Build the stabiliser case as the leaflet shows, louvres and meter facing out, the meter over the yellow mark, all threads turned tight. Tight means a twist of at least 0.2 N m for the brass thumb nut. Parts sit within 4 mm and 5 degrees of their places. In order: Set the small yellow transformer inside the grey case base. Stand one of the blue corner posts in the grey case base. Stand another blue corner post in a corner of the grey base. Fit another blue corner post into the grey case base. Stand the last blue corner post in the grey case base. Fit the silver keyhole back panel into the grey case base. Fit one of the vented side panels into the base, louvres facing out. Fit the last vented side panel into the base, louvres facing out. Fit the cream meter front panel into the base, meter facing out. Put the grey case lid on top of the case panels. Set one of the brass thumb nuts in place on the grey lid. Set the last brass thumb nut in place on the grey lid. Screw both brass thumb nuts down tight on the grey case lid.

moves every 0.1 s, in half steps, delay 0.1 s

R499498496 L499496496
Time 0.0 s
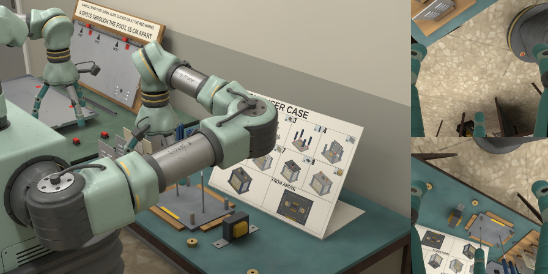C524 R467660563500600500438500578142t500418647i571541647m429541647e514616512 L399660647500600500562500422142t500582647i571459647m429459647e333590623

L499496497
L497496497
L492496499500498500500
L487498500501496498500
L483498501501494498500
L476498503501492498500
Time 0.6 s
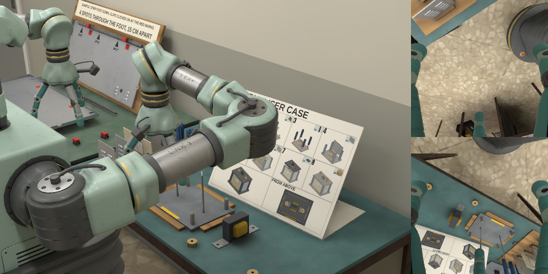C524 R467660563500600500438500578142t500418647i571541647m429541647e514616512 L398660647500600499563499422142t500582647i571459647m429459647e332590623

L472500503501490498500e479508493
L468500502499488497500e475510492
L464504501499488497500e473512491
L462506500497488497500e468518489
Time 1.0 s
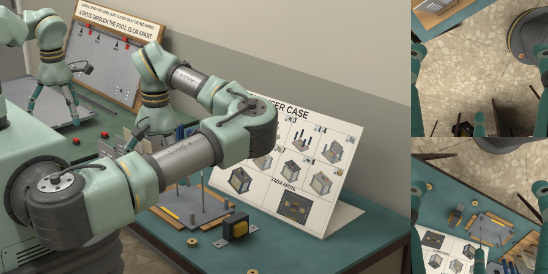C524 R467660563500600500438500578142t500418647i571541647m429541647e514616512 L394661648502600500567499425142t500582647i571459647m429459647e328592622

L460510501497486497500
L460512500497486495500
L463516498496486494500
L466520495494486494500
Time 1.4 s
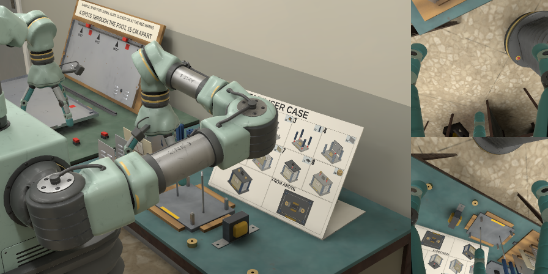C524 R467660563500600500438500578142t500418647i571541647m429541647e514616512 L388662648504600498572496431142t500582647i571459647m429459647e322596620

L470524490494486494500e468548496
L475528487492488493500e470552496
L482532486492490493500e473558499
L489534484490492492500e482562505
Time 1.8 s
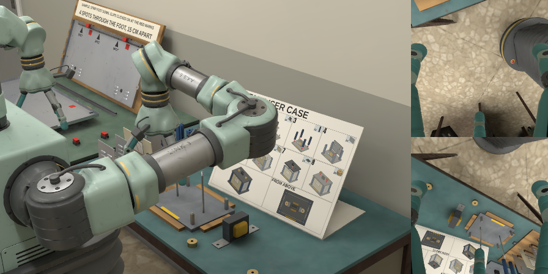C524 R467660563500600500438500578142t500418647i571541647m429541647e514616512 L383666648508600495577490437142t500582647i571459647m429459647e316603618

L495536482490492492500e485564506
L504536480489494494500e492564510
L513536479489498494500e501566515
L523534476491500495500e510568520
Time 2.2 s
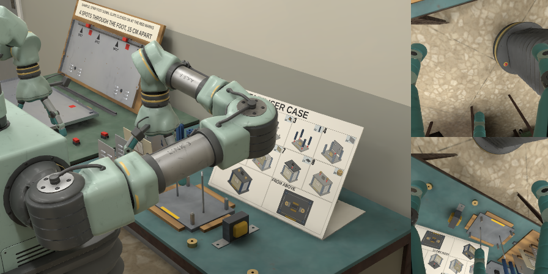C524 R467660563500600500438500578142t500418647i571541647m429541647e514616512 L382672646513599490579484441142t500582647i571459647m429459647e312612618

L532534475491502495500e514566521
L538530475493504496500e521560526
L542526476493508496500e529552528
L548518476495510496500
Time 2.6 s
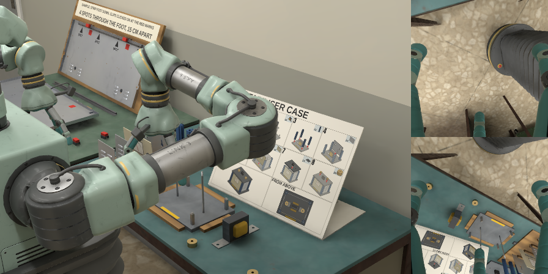C524 R467660563500600500438500578142t500418647i571541647m429541647e514616512 L387678642515598484578478442142t500582647i571459647m429459647e314621621

L550514476496512499500
Re497500501 L552510477498512499500e546534532
Re497500501 L553504480502512501500e549524531
Re497500501 L552498481504512501500e551512531
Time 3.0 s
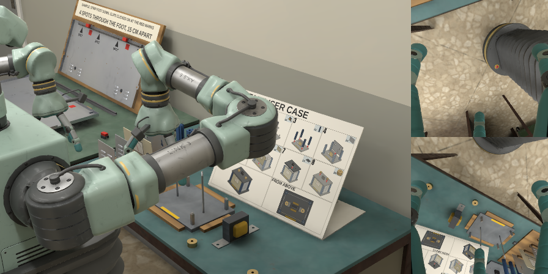C524 R467660563500600500438500578142t500418647i571541647m429541647e514616512 L394682639516597481574476438142t500582647i571459647m429459647e319628625

R499498497 L550492483505512504500e553506532
L547488486507512504500e553502530
L542484487509512505500e552492528
Re500498500 L539482490511512506500e551484525
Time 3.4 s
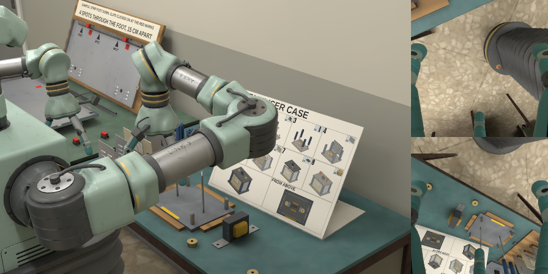C524 R467660563500600500438500578142t500418647i571541647m429541647e514616512 L403681636513597482570478433142t500582647i571459647m429459647e327630630

Re500500500 L536480493511512506500e549478523
L531478495510510508500e546476519
L527476496512510508500e541474516
L521474499512508508500e542470514
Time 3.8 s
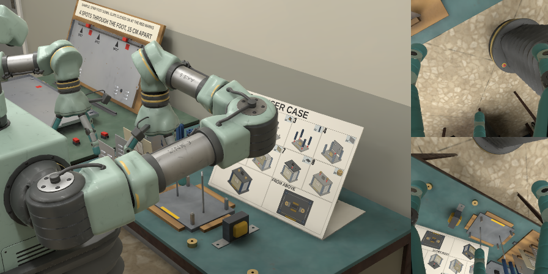C524 R467660563500600500438500578142t500418647i571541647m429541647e514615512 L409679635508599486566484427142t500582647i571459647m429459647e334627633

L519476500513506506500e532470511
L515476501513506506500e533468509
L512476502511504506500e527470507
L510478501511504506500e523472506
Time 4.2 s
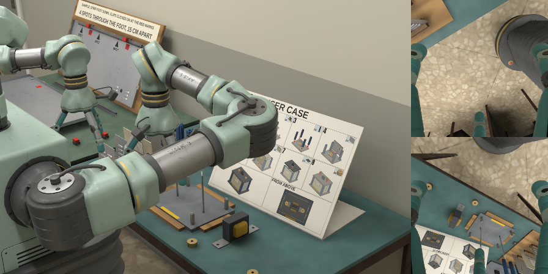C524 R467660563500600500438500578142t500418647i571541647m429541647e514615512 L412676636504600493564492424142t500582647i571459647m429459647e339622635

L506480502509502505500
L506482502509502505500
L502486501
L503488499
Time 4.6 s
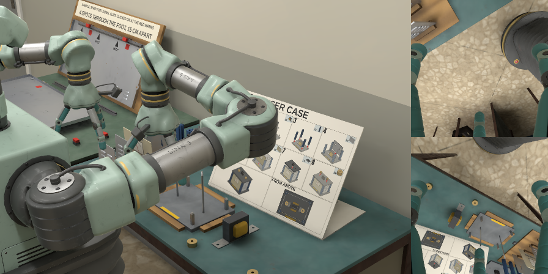C524 R467660563500600500438500578142t500418647i571541647m429541647e514615512 L413673637501600498563498422142t500582647i571459647m429459647e342618635

hold
L501494498502500501500
hold
hold
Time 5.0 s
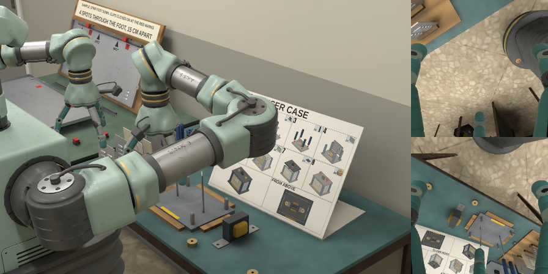C524 R467660563500600500438500578142t500418647i571541647m429541647e514615512 L413672637500600499562499422142t500582647i571459647m429459647e343618636

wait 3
L500496494
L500494494
hold
hold
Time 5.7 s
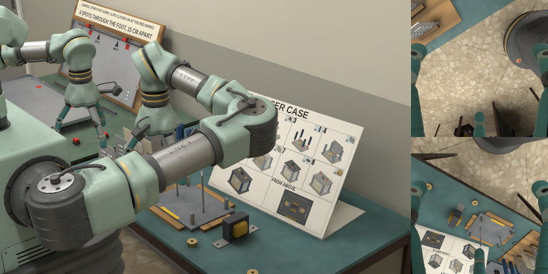C524 R467660563500600500438500578142t500418647i571541647m429541647e514615512 L414672637500600500562500422142t500582647i571459647m429459647e343617636

hold
hold
B502503499
B508512496
B516523492
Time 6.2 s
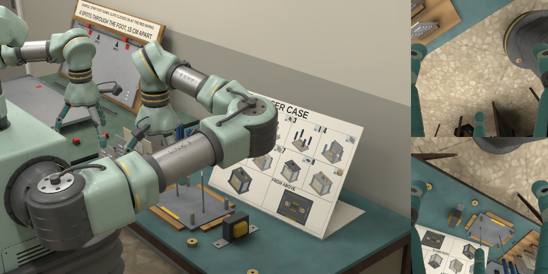C524 R467660563500600500438500578142t500418647i571541647m429541647e514615513 L414671637500600500562500422142t500582647i571459647m429459647e343617636

B523534488
B529543486
B534550484
B537553483
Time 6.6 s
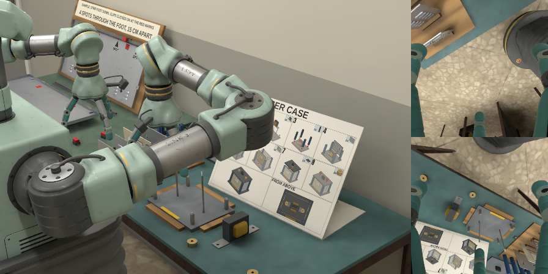C524 R469660576500600500440500580142t500418647i571541647m429541647e513616524 L417671651500600500560500420142t500582647i571459647m429459647e347617653

B537554482
B535551482
B531546484
B526537487
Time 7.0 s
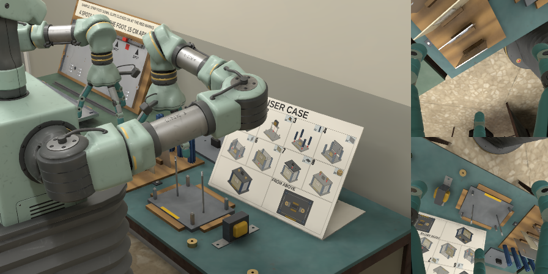C524 R470660600500600500445500583142t500418647i571541647m429541647e512615545 L423672678500600499556500417142t500582647i571459647m429459647e353617682

B519528491
B511517495
hold
hold
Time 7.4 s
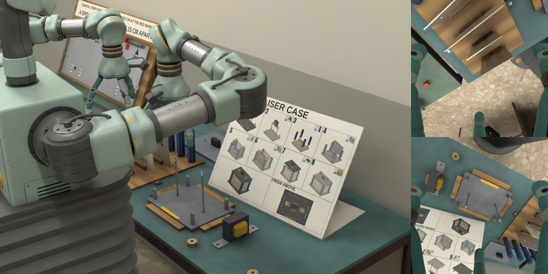C524 R472660613500600499447500585142t500418647i571541647m429541647e513615556 L427672692500600499554500416142t500582647i571459647m429459647e357617698

hold
hold
hold
hold
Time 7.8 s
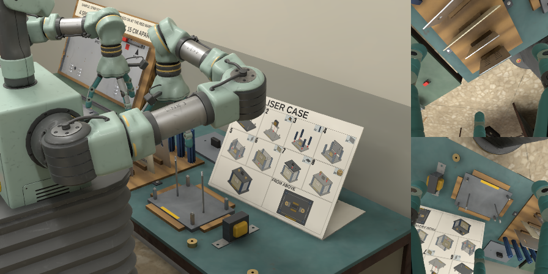C524 R472659611500600500447500585142t500418647i571541647m429541647e513615556 L427671690500600500553500415142t500582647i571459647m429459647e357617698

hold
L497496495
hold
hold
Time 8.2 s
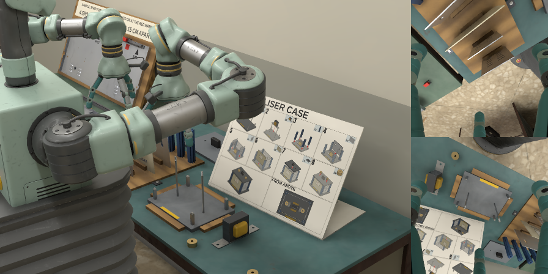C524 R472660613500600500447500585142t500418647i571541647m429541647e512615557 L427672692500600499554500416142t500582647i571459647m429459647e357617698

hold
hold
R503480497500498500500t500502500i498499500m502499500 L500480500t500497500i498501500m502501500
R511470493500490500500t500511500i491495500m509495500 L503460503500496500500t500489500i490506500m510506500
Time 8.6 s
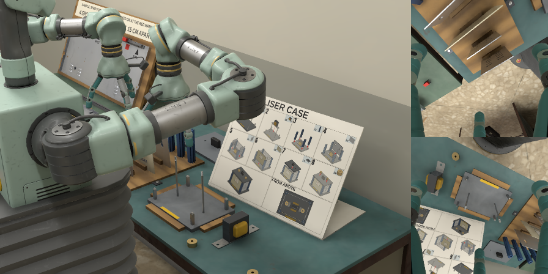C524 R472660612500600500447500585142t500418647i571541647m429541647e512615557 L427671691500600500553500416142t500582647i571459647m429459647e357617698

R536492480500468500500t500512500i490494500m510494500 L517440525500484500500t500488500i490506500m510506500
R564534466500446500500t500510500i491495500m509495500 L534438549500468500500t500490500i490506500m510506500
R588580457500426500500t500507499i491495499m509495499 L555472583500450500500t500493500i491505500m509505500
R602606453500416500500t500506500i491495500m509495500 L571516605502436501500t500494500i490505500m510505500
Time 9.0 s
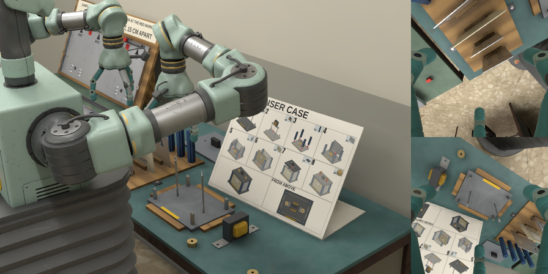C524 R476659610500600500436500577124t500430647i561535647m439535647e514613552 L429664695500600499559500419123t500570647i560465647m440465647e359614698

R606620453500410500500t500505500i491495500m509495500 L576554620502430501500t500495500i490505500m510505500
R605624450500408500500t500506500i490494500m510494500 L579572625503426499500t500494500i491506500m509506500
R603624450503408499500t500507500i490494500m510494500 L578576627503426499500t500493500i491506500m510506500
R600622451503410499500t500508500i491495500m509495500 L575580624503428499500t500492500i490506500m510506500
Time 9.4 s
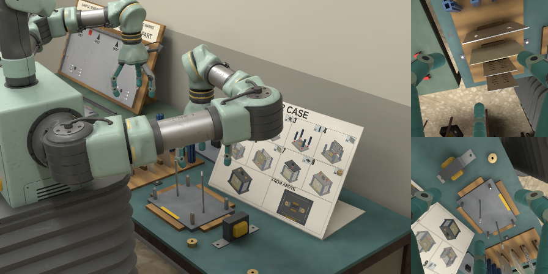C524 R493677603500600499408500539103t500437647i550529647m450529647e520621539 L441669713499600499584500446102t500563647i549471647m451471647e372615699

R588624455501422498500t500508500i496498500m504498500 L566588606503436499500t500492500i490506500m510506500
R571622464501438498500t500508500i497498500m503498500 L554596585503448499500t500492500i490506500m510506500
R544606476501460498500t500508500i498499500 L535590554503466499500t500492500i489506500m510506500
R521580486t500500499i494496499m506496499 L518574529503482499500t500492500i489506500m511506500
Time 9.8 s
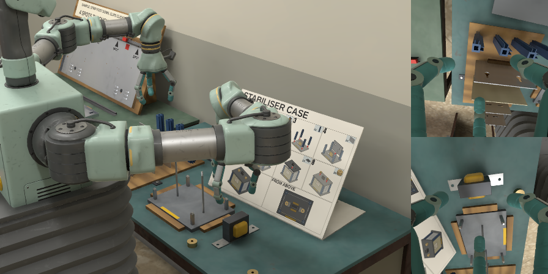C524 R508697597500600500400500495085t500447647i543525647m457525647e522630528 L452683731500600499598500480077t500553647i538478647m462478647e389622698

R506548494t500511499i481489496m519489496 L505546510t500489500i489506500m511506500
Rt500503500i497498500m503498500 Lt500488500i490506500m510506500
R499506497500500500500i505503501m495503501 Lt500488500i495503500m505503500
R499498497 Lt500487500i496502500m504502500
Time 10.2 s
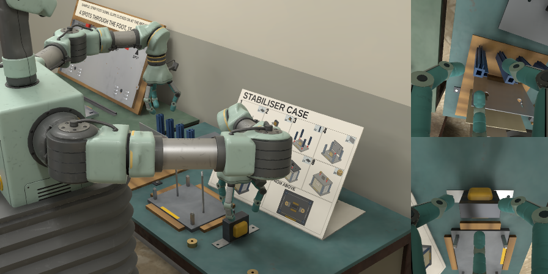C524 R511708595500600500401500486061t500456646i531518645m469517645e522636526 L454693735500600499599500488050t500541647i526485647m474485647e394628698

R499498497 Lt500493499i498501499m502501499
Rt500499500 Lt500492497i488507495m512507495
Lt500496500i499500500m501501500
Lt500494498i493504497m507504497
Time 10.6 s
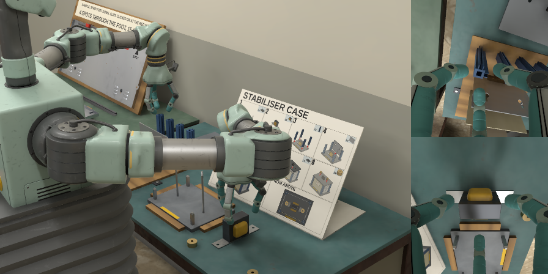C524 R511708595500600500401500486077t500454647i540523647m460523647e522636527 L454694735500600500599500488034t500529646i520488646m480488646e394628698

R497494497 Lt500487496i487507494m513507494
Lt500500501i501500500m499499500
Lt500503502i508496503m492495503
R499496496
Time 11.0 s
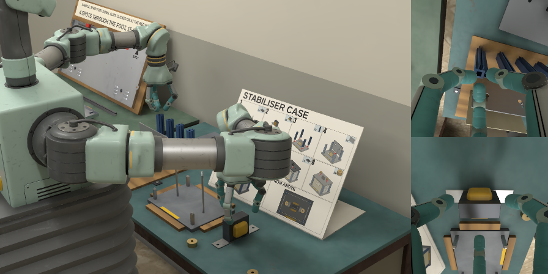C524 R511708595500600500401500486078t500453647i541523647m459523647e522636527 L454694735500600500599500488012t500519643i510494642m490494642e394628698

hold
hold
hold
R499508497 L498512493
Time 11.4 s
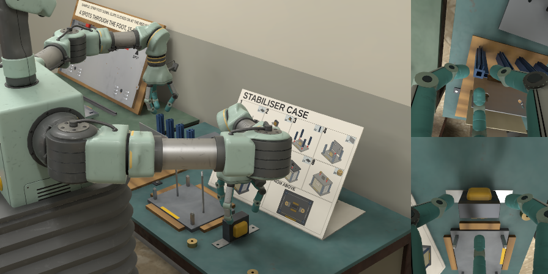C524 R511708595500600500401500486078t500453647i541523647m459523647e522636526 L454694735500600500599500488033t500525646i521488646m479487646e394628698

R499522497 L498528493
R499540497 L498542493
R499550497 L499544496
R501550498 L499530496
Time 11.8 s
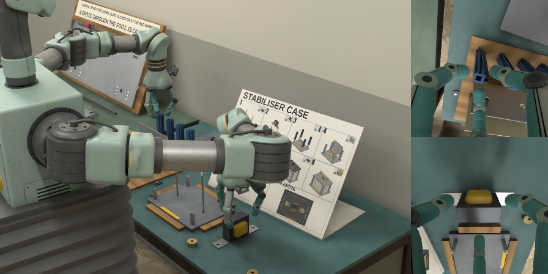C524 R511712595500600500401500486078t500453647i541523647m459523647e522638527 L454698735500600500599500488034t500525646i522488646m478487646e394630698

R499542497 L499516496
R499526497
hold
hold
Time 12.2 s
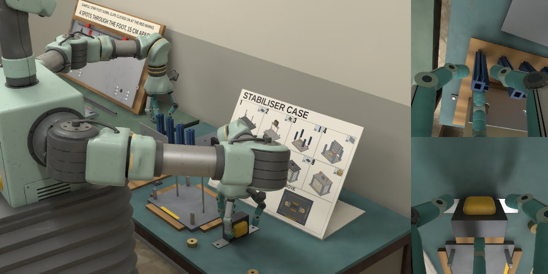C524 R511718595500600500401500486078t500453647i541523647m459523647e521643527 L454702735500600500599500488034t500525646i522488646m478487646e394632697

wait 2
Rt500505500i496498500m504498500 Lt500496500i496502500m504502500
hold
Rt500505500i496498500m504498500 Lt500496500m504502500
Rt500505500i496497500m504497500 Lt500496500i496502500m504503500
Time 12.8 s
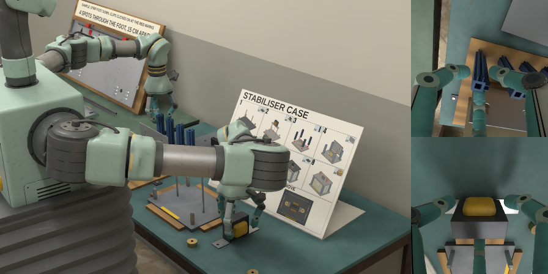C524 R511719595500600500401500486072t500457647i538522647m462522647e521643527 L454702735500600500599500488028t500522646i519489646m481488646e394632697

Rt500505500i495497500m505497500 Lt500496500i496502500m504502500
Rt500505500m505497500 Lt500496500i496502500m504503500
Rt500505500i495497500m505497500 Lt500496500i496502500m504502500
Rt500505500i495497500m505497500 Lt500496500i496502500m504503500
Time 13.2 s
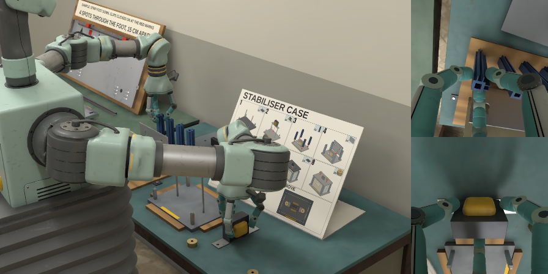C524 R511719595500600500401500486061t500462647i534519647m466519647e521643527 L454702735500600500599500488019t500517646i515491646m485491646e394632697

Rt500501500i495497500m505497500 Lt500499500i499501500m501501500
Rt500499500i495497500m501500500 Lt500489494i486509491m515509491
Ri495497500 Lt500479487i473516479m527516479
Ri494498500 Lt500472481i466520470m534520469
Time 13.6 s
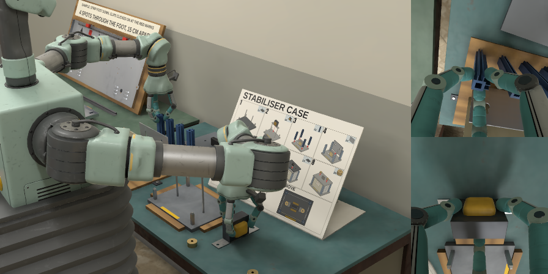C524 R511718595500600500401500486054t500464647i530516647m469518647e521643527 L454702735500600500599500488015t500516646i514492647m486492647e394632697

Ri493498499 Li468519472m533520471
Rt500507498i490496496m510495497 Li468518473m531521472
Rt500519493i476487488m525486489
Rt500529487i464481477m537479479 Lt500474483
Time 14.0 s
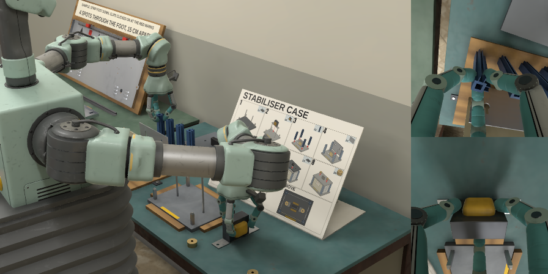C524 R511718595500600500401500486053t500465646i528515647m469518647e521643527 L454702735500600500599500488012t500514645i512494645m489491645e394632697

R501488498t500529487i462480475m539478476 L499486497
R501470498 L499468497
R498440499500498500500 L497436497i468517474m530523473
R495400503502494501500t500527488 L497400495
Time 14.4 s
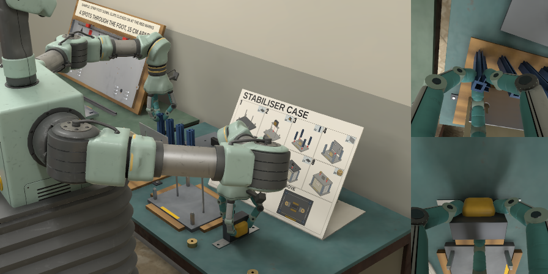C524 R511718595500600500401500486047t500469645i526513646m471517646e521643527 L454701735500600500599500488012t500514645i512494645m489491645e394632698

R488362511503484499500 L496368486
R478342522503470499500 L496348473
R465346541501450498500 L495354444m530524473
R449366559500428500500 L499374407500498500500
